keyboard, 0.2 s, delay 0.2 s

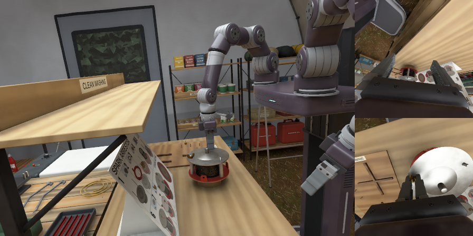R 111 353 879, 0 100 0, 2 0 -100, 13. L 321 303 465, -26 87 41, -84 1 -54, 94. Base. Camera 1271, -2 23 97, 99 10 0

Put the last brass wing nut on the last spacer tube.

R> r3 z15
